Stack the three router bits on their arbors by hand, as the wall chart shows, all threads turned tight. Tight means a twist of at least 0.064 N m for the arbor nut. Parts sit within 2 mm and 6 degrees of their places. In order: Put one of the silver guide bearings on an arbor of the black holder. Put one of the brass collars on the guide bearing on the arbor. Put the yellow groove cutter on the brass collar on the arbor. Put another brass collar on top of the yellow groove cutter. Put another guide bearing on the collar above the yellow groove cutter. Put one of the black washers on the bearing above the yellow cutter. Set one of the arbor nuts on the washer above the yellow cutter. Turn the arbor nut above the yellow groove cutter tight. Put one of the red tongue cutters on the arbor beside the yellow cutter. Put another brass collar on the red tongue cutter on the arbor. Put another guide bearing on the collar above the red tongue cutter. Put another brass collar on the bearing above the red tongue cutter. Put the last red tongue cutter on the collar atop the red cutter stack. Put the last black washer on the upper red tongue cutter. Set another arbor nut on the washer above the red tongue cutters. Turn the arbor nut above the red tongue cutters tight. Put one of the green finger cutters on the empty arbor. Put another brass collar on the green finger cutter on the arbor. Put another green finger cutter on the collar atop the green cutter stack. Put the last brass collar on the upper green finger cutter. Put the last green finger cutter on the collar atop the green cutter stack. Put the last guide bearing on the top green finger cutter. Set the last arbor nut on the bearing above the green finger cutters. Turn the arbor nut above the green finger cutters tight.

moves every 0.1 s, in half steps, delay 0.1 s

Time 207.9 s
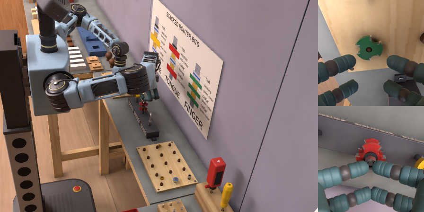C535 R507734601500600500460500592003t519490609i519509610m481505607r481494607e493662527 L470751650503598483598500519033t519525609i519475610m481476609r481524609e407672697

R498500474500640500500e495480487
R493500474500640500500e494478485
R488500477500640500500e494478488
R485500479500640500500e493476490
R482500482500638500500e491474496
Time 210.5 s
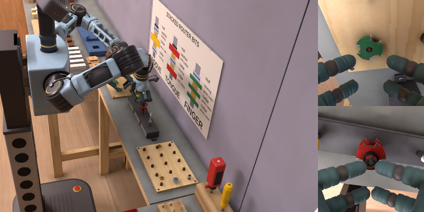C535 R499735596500600499564499423012t519485609i519514610m481509608r481490608e486647528 L470751650503598483598500519033t519525609i519475610m481476609r481524609e407672697

R520500487500354500500m500504501r500497501e519534477
R520498492502352499500r500498501e519536481
R521500496502352499500e518536486
R521500502500352500500e515534494
R522500507500352500500e514536502
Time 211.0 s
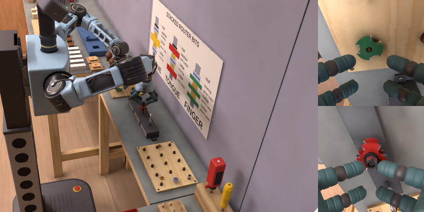C535 R503735595500600500598500520013t519485609i519515610m481514608r481486609e490654524 L470751650503599483598500519033t519525609i519475610m481476609r481524609e407672697

R518498513500350500500e511532508
R514498515500350500500e510530511
R509500518500350500500e508528516
R504500521500352500500e506526517
R499500521502352499500e506526515
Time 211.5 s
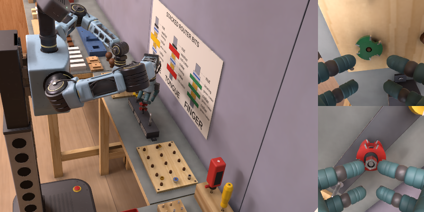C535 R507734598500600500526500597013t519485609i519515610m481514609r481486609e492661526 L470751650503599483598500519033t519525609i519475610m481476609r481524609e407672697

R495500521502352499500e505524518
R489500519502350499500e504520516
R484498517500350500500e502518517
R480498515499352498500e502516513
R478498509499352498500e502516508
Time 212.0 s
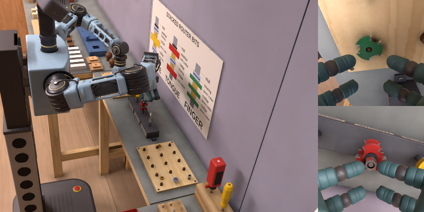C535 R506735603500600500426500567013t519485609i519515610m481514609r481486609e493665529 L470751650503599483598500519033t519525609i519475610m481476609r481524609e407672697

R478498505502352499500e504514503
R477500498500350500500e504514498
R477500494500352500500e504512494
R477500490500356500500e503512489
R481500489500378500500e503510489
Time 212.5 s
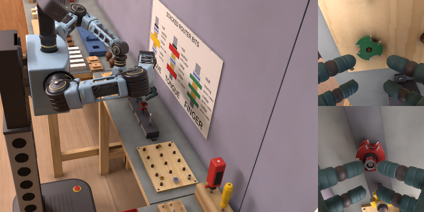C535 R501735604500600500407500464013t519485609i519515610m481514609r481486609e494667528 L470751650503599483598500519033t519525609i519475610m481476609r481524609e407672697

R486498489500404500500e503508492
R491498491500442500500
hold
R498500496
hold
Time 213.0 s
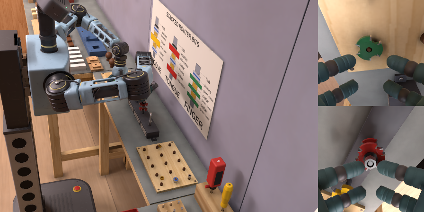C535 R499735602500600500439500421013t519485609i519515610m481514609r481486609e494668527 L470751650503599483598500519033t519525609i519475610m481476609r481524609e407672697

hold
hold
Rt500505500i500494500m500496501r500505501
R499498498500502500500
R499498498500508500500t500505500m500495501r500505500
R500498500500514500500t500500499i500494500m500495500r500505500
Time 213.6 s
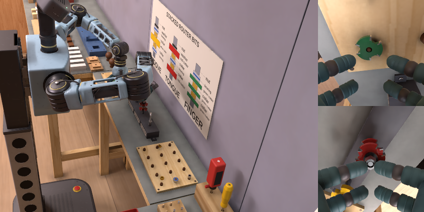C535 R499735602500600500438500422004t519490609i519510610m481511609r481490610e494668527 L470751650503599483598500519033t519525609i519475610m481476609r481524609e407672697

R501500502500526500500t500499500i500500499m500495500r500506500
R504500503500542500500t500501499i500499499r500503499
R509500504502572499500t500503498i500497497m500498497r500502497e498496510
R514500506502598499500t500505497i500493495m500495495r500504495e497492513
R518500504502620499500t500506496i500491494m500494494r500506494e497490511
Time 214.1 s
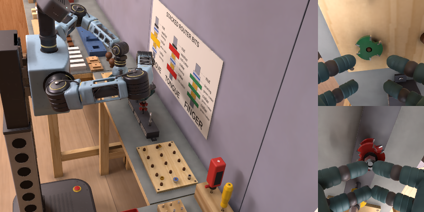C535 R500735604500600500413500451004t519490609i519509609m481507608r481494608e494667528 L470751650503599483598500519033t519525609i519475610m481476609r481524609e407672697

R519500502500630500500e497492511
R521500498500636500500e496490506
R521500493500636500500e497490504
R520500490502638499500e499492498
R517500485502638499500e499490494
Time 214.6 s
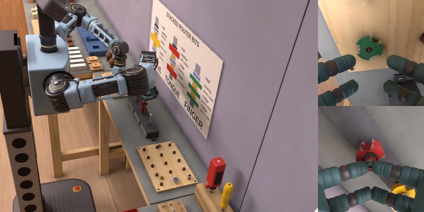C535 R505735604500600500411500546003t519490609i519509609m481506607r481494607e493665529 L470751650503598483598500519033t519525609i519475610m481476609r481524609e407672697

R515500481500638500500e498488492
R511500478500638500500e497486490
R506500477500638500500e497484486
R502500474500636500500e497482486
R498500474500636500500e495478487
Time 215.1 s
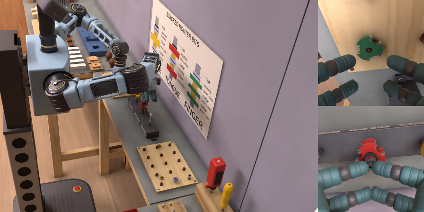C535 R507735600500600500493500600003t519490609i519509609m481506607r481494607e492662526 L470751650503598483598500519033t519525609i519475610m481476609r481524609e407672697

R493500474500638500500
R488500477500638500500
R485500479500638500500e493478490
R480500483500636500500e491474496
R477500487500638500500e489472501
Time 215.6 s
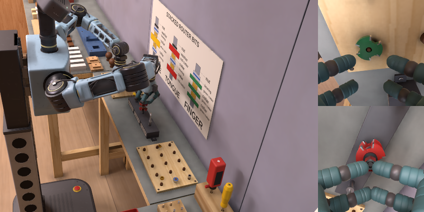C535 R505735596500600500582500558003t519490609i519509609m481506607r481494607e491657524 L470751650503599483598500519033t519525609i519475610m481476609r481524609e407672697

R475500490500638500500e489472505
R475500495500638500500e488472511
R475500499500636500500e486472516
R475500504500636500500e484472522
R478500509500638500500e482472527
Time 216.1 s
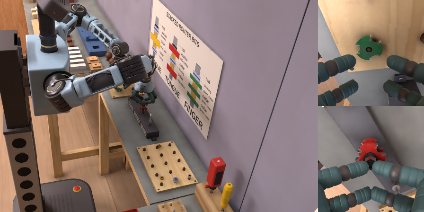C535 R501735595501600500592500461003t519490609i519509609m481506607r481494607e488650525 L470751650503599483598500519033t519525609i519475610m481476609r481524609e407672697

R481500512500634500500e482474530
R486500512501612502500e483480529
R489500510501584502500
R494500505500548500500
R496500502500522500500
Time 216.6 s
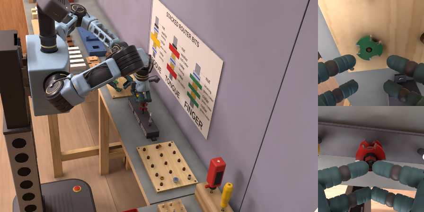C535 R498735598500600500539500408003t519490609i519509609m481506607r481494607e485645530 L470751650503599483598500519033t519525609i519475610m481476609r481524609e407672697

R497500499
hold
hold
R496500497500496500500t500503498i500495497m500498498r500502498
R498500496500492500500t500501500i500501500m500499500r500499500
R499500494500478500500t500498500i500502500m500502500r500498500
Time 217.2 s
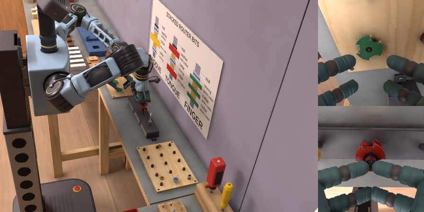C535 R498735598500600500538500408003t519490609i519509609m481506607r481494607e484645530 L470751650503599483598500519033t519525609i519475610m481476609r481524609e407672697

R501500493500458500500t500495500i500505500m500504500r500496500
R505500488500420500500m500505500r500496500
R512500485500386500500t500497500m500505500r500495500e518526475
R517500485500362500500m500504501r500496501e520530474
R520498487500354500500m500503501r500497501e519532477
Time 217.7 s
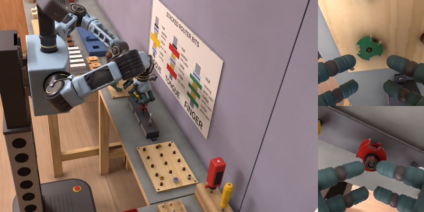C535 R500735596500600500584500446012t519485609i519514609m481512608r481488608e487649526 L470751650503598483598500519033t519525609i519475610m481476609r481524609e407672697

R522498491500352500500m500502501r500498501e518534482
R523498497500352500500m500502501r500498501e516534487
R521500502500350500500e514534493
R519500506500350500500e513534500
R517500511500350500500e511532508
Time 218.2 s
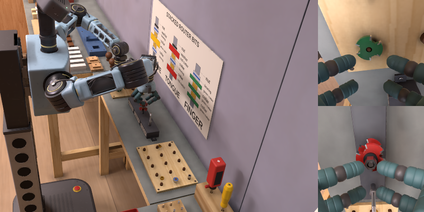C535 R505735595500600500586500551013t519485609i519514609m481514609r481486609e491656524 L470751650503599483598500519033t519525609i519475610m481476609r481524609e407672697

R514498515500352500500e510532511
R509500518500352500500e508528516
R504500521500352500500e506526517
R499500521500350500500e505524518
R496498522502350499500e504522521
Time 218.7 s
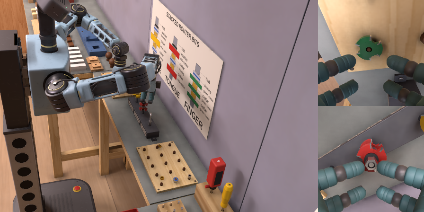C535 R507735600500600500493500600013t519485609i519514609m481514609r481486609e493662527 L470751650503599483598500519033t519525609i519475610m481476609r481524609e407672697

R489500519500350500500e503520519
R485498519500352500500e502518517
R480500515500352500500e503520510
R478500509502352499500e503516505
R477500503502350499500e503512501
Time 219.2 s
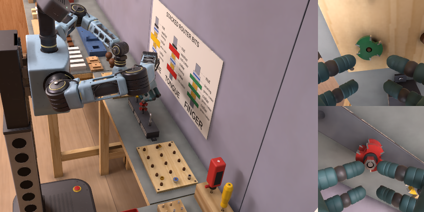C535 R504735604500600500408500539013t519485609i519514609m481514609r481486609e493666529 L470751650503599483598500519033t519525609i519475610m481476609r481524609e407672697

R475500499500350500500e503512496
R475498495500352500500e504512494
R477498490500356500500e504514491
R482500487500378500500e503510489
R487498489500406500500e502504490
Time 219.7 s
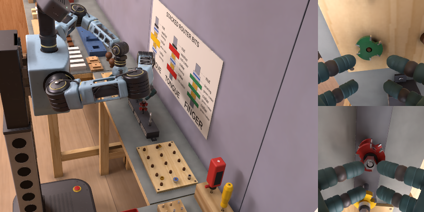C535 R500735603500600500421500438013t519485609i519514609m481514609r481486609e494668527 L470751650503598483598500519033t519525609i519475610m481476609r481524609e407672697

R491498491500444500500e502504495
R495498496500472500500e501504497
hold
hold
hold
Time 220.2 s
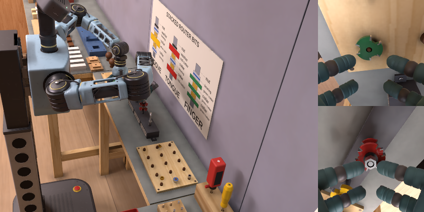C535 R499735602500600500439500420013t519485609i519514609m481514609r481486609e494669527 L470751650503599483598500519033t519525609i519475610m481476609r481524609e407672697

R499500498500502500500t500505500i500495500m500495500r500505500
R499500498500504500500
R499500498500508500500t500505500i500495500m500495500r500505500
R499498498500512500500t500505500i500495500m500495500r500505500
R502500499500526500500t500499500i500500499m500495500r500505500
R504500503500542500500t500499500i500501500m500495500r500505500
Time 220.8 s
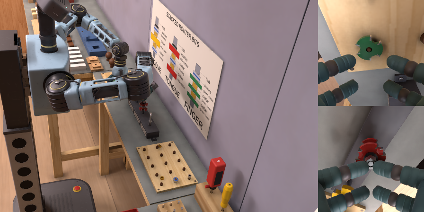C535 R499735603500600500435500424003t519490610i519510610m481508609r481492609e494668527 L470751650503598483598500519033t519525609i519475610m481476609r481524609e407672697

R509502504502572499500t500502498i500497497m500499498r500501498e498496510
R512500505502598499500t500505497i500493496m500496496r500504496e497490511
R516500505502620499500t500507496i500491494m500494494r500506494e497490511
R519500502500632500500e497494508
R521500496500636500500i500491494e498494505
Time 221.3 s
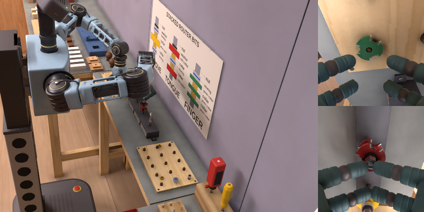C535 R502735604500600500403500477004t519490609i519510609m481506608r481494608e493667529 L470751650503598483598500519033t519525609i519475610m481476609r481524609e407672697

R521500493500638500500e497492504
R519500488502638499500e499492498
R517500485502638499500e498488492
R513500482500638500500e498486492
R511500478500638500500e498486492
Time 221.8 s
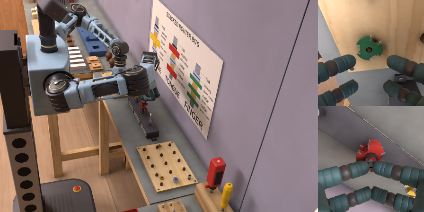C535 R506735603500600500429500571003t519490609i519510609m481506607r481494607e493664528 L470751650503598483598500519033t519525609i519475610m481476609r481524609e407672697

R506500477500638500500e497484486
R503500476500638500500e497484486
R499500476500638500500e496482484
R494500476500638500500e495480487
R488500477499636498500e494478488
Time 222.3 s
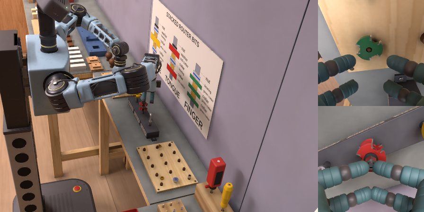C535 R507735598500600500524500597003t519491609i519510609m481506607r481494607e492660525 L470751650503598483598500519033t519525609i519475610m481476609r481524609e407672697

R485500479500636500500e493476490
R482500482500638500500e493476495
R479500486500638500500e490474498
R477500490500638500500e489474505
R477500494500638500500e487472509
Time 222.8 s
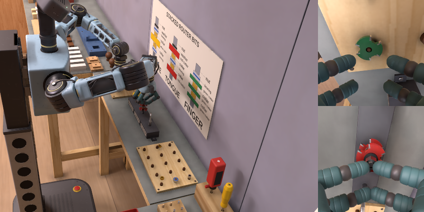C535 R504735595500600500595500531003t519491609i519510609m481506607r481494607e490655523 L470751650503599483598500519033t519525609i519475610m481476609r481524609e407672697

R477500498500638500500e487472514
R477500503500638500500e486472521
R479500507500638500500e485474523
R480500510501634502500e482474527
R485500510501612502500
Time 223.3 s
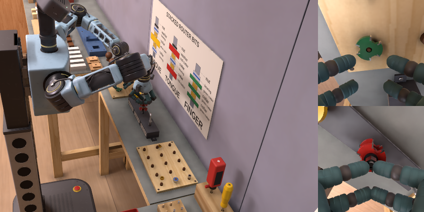C535 R500735596501600500576499435003t519491609i519510609m481506607r481494607e487648527 L470751650503598483598500519033t519525609i519475610m481476609r481524609e407672697

R490500507500584500500
R493500504500548500500
hold
hold
hold
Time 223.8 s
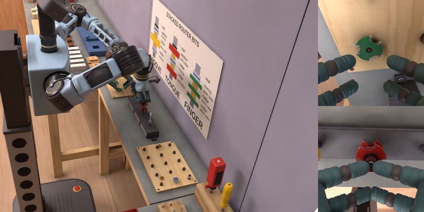C535 R498735598500600500537500407003t519491609i519510609m481506607r481494607e485646530 L470751650503598483598500519033t519525609i519475610m481476609r481524609e407672697

R498500496500500500500
hold
R498500496500498500500t500503498i500495497m500497498r500503498
R497500495500494500500t500501500i500501500m500501500r500501500
R499500494500484500500t500498500i500502500m500502500r500498500
R500500491500470500500t500495500i500505500m500504500r500496500
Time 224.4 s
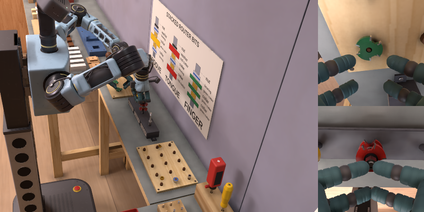C535 R498735598500600500539500408004t519490609i519510609m481507608r481494608e485646530 L470751650503598483598500519033t519525609i519475610m481476609r481524609e407672697

R503500489502440499500t500494500m500504500r500495500
R509500486502404499500t500496500e514520479
R513500486500376500500t500499500m500504501r500495501e518526477
R518500486500362500500m500504501e519530479
R520500490500360500500e518534482
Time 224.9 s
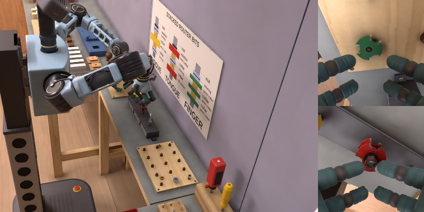C535 R500735595500600500589500454013t519485609i519515609m481512608r481487608e488650526 L470751650503598483598500519033t519525609i519475610m481476609r481524609e407672697

R521500493500358500500e516534487
R521498498500358500500e514534493
R520498503500358500500e513532498
R520498508500358500500e513532503
R517500511500356500500e511530508
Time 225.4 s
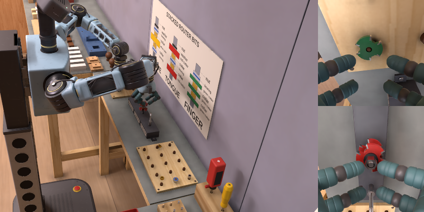C535 R505735596500600500584500554013t519486609i519515609m481514609r481486609e491657524 L470751650503599483598500519033t519525609i519475610m481476609r481524609e407672697

R513500516500356500500e508528512
R509500518500356500500e506526515
R504500521502358499500e505522518
R499500521500358500500
R495498521502358499500
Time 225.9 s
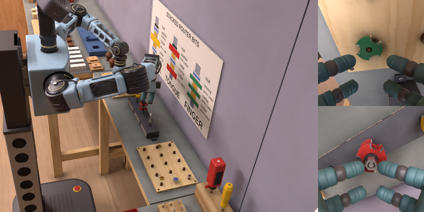C535 R507735600500600500494500600013t519486609i519515609m481514609r481486609e493662527 L470751650503599483598500519033t519525609i519475610m481476609r481524609e407672697

R489500517500358500500
R486498516502358499500r500499500e502516513
R482498514500356500500e500512513
R480498510502370499500e500506509
R483500506500392500500
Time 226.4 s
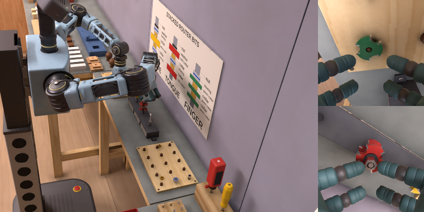C535 R505735604500600500410500545013t519486609i519515609m481514609r481485609e493666529 L470751650503599483598500519033t519525609i519475610m481476609r481524609e407672697

R487500502500426500500
R493500499500460500500
hold
hold
hold
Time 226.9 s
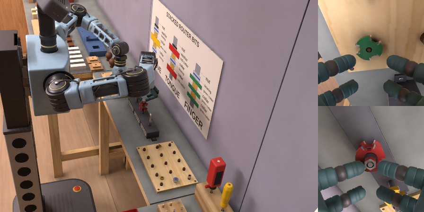C535 R503735604500600500401500513013t519486609i519515609m481514609r481485609e493667529 L470751650503599483598500519033t519525609i519475610m481476609r481524609e407672697

Rt500505500i500495500m500495500r500505500 L498512496
R500498496502502499500 L498524496
R501498497502506499500t500505500i500495500 L498528496
R501498497500514500500t500499500i500495500m500495500r500505500 L497524499
R503500496500526500500t500499500i500499500m500495500r500505500
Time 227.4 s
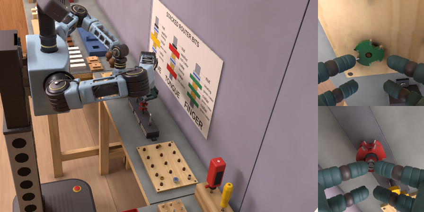C535 R503735604500600500401500516003t519490609i519510609m481509609r481490609e493667529 L470755650503599483598500519033t519525609i519475610m481476609r481524609e408673697

R504500495500544500500i500501500m500495500r500505500 L497506499
R510500493500572500500t500503498i500496497m500497498r500503498
R513500491500598500500t500509494i500487491m500490491r500510491e497490499
R515500486500618500500t500513489i500481483m500483483r500517483e498488496
R513500482500628500500t500515487i500479479m500482481r500518481e497484490
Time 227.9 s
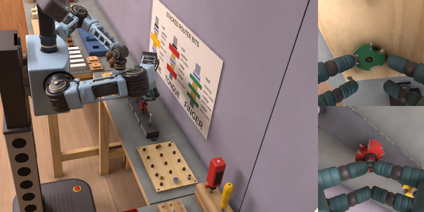C535 R506735603500600500424500565004t519489609i519509609m481505607r481495607e493665529 L470756650503598483598500519033t519525609i519475610m481476609r481524609e408674697

R511500478500634500500m500483483r500517483e497482490
R508500476500636500500
R502500474500636500500
R498500474500634500500e497484486
R494500476500634500500e495480487
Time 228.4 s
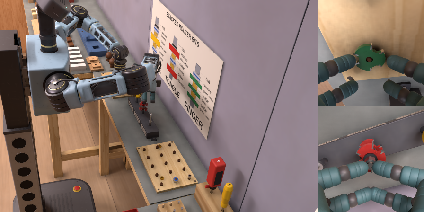C535 R507735599500600500514500599004t519490609i519510609m481504607r481495607e493662525 L470756650503598483598500519033t519525609i519475610m481476609r481524609e408674697

R490500476500634500500e494476492
R485500479500634500500e494478492
R482500482500636500500e493476495
R479500486500636500500e491476500
R477500490500636500500e490474503
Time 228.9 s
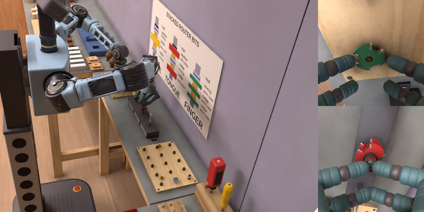C535 R505735595501600500591499541003t519490609i519509609m481504607r481495607e491656523 L470756650503599483598500519033t519525609i519475610m481476609r481524609e408674697

R475500495501634502500e488474508
R475500499501634502500e488474515
R477500503501634502500e485472519
R479500507500636500500
R481500512500636500500
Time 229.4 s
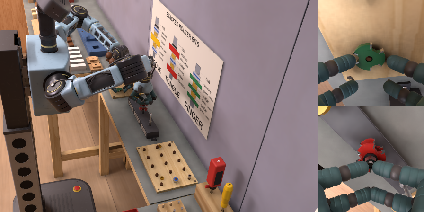C535 R500735595500600500584500446003t519490609i519509609m481504607r481495607e488650526 L470756650503599483598500519033t519525609i519475610m481476609r481524609e408674697

R484500513500632500500
R489500513501610502500e485480528
R492500511501582502500
R496500505500548500500
R496500502500524500500
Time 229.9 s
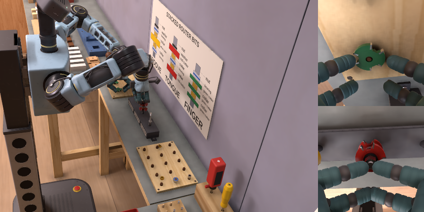C535 R498735598500600500525500403004t519490609i519510609m481504607r481495607e485646531 L470756650503599483598500519033t519525609i519475610m481476609r481524609e408674697

hold
hold
hold
Rt500511491i500482484m500487488r500513488 Lt500494500i500505500m500505500r500495500
Rt500504497i500493495m500495496r500505496 Lt500490500i500510500
Rt500499500i500501500m500501500r500499500 Lt500494500i500507500m500505500r500495500
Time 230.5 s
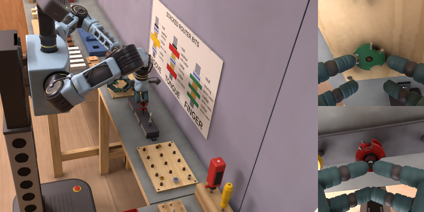C535 R498735598500600500522500402004t519490609i519510609m481505607r481495607e485646531 L470756650503599483598500519029t519522609i519477610m481478609r481522609e408674697

Rt500497500i500504500m500503500r500497500 Lt500499500i500503500m500505500r500495500
Rt500494500i500506500m500505500r500495500 Lt500502500i500500499m500505500r500495500
Rt500496500i500506500m500507500r500493500 Lt500498499i500503498m500501499r500499499
Ri500503500m500507501r500494501 Lt500496499i500506497m500502498r500498498
Rr500495501 Lt500496498i500506497
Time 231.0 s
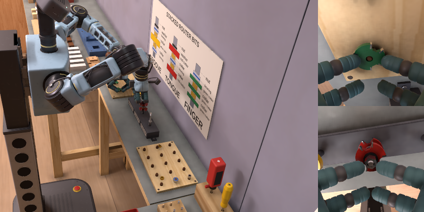C535 R498735598500600500522500402014t519485609i519515609m481511608r481489608e485646531 L470756650503599483598500519021t519518609i519481610m481484609r481516609e408674697

Rm500503501 Lt500496498m500502498r500498498
Li500507496m500502499r500498499
Rr500499501 Lt500495498i500508496m500503499r500497499
Lm500503499r500497499
Lt500494497i500509495
Li500510494m500503498r500497498
hold
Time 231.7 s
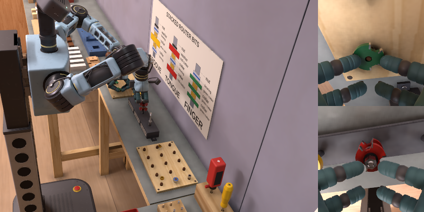C535 R498735598500600500522500402014t519485609i519515609m481515609r481485609e485646531 L470756650503599483598500519020t519518609i519481609m481489605r481511605e408674697

R498490496
R500476496500498500500
R501468488500490500500 L498492496
R505468475500474500500 L500482496
R510478454501452502500 L505466488i500510495m500499501r500501501
R515490434499430503500 L512450476500498500500t500496498i500507497m500497502r500503502
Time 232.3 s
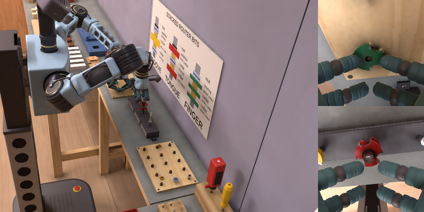C535 R499731596500600500530500405014t519485609i519515609m481515609r481485609e485644526 L470755650503599483598500519020t519518609i519481609m481490605r481510605e408673697

R521500415497410504500e513516424 L524434454500494500500i500506498m500496503r500504503e531468486
R529506399496392502500e510522414 L537422432500490500500i500506497e552458475
R535508392496378502500e505526410 L548414410500488500500m500498501r500502501e570452462
R540508390495372503500e503532409 L555412397500486500500i500507496m500500499r500500499e583450451
R541510391495368503500e501542410 L563420382500484500500t500495498i500508495m500501499r500499499e595452435
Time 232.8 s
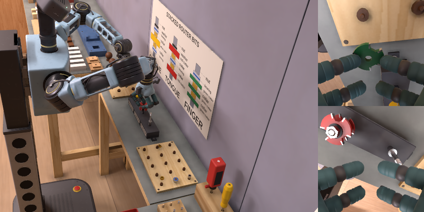C535 R504731577499600498586500450014t519485609i519515609m481515609r481485609e486649507 L477740638504599484597500525020t519517609i519481610m481486607r481514607e419664691

R543514395494368501500e500552412 L569440372499482498500i500509495m500502499r500498499e603460420
R541518400493368499500 L575462362499480498500t500494497i500510494m500503499r500497499e608472404
R541522405494370496500 L578480359499480498500i500511493m500503498r500497498e606484391
R539522410494370496500e483548428 L579490356497480499500t500493496
R539524415494370496500e479552428 L577494357497478499500
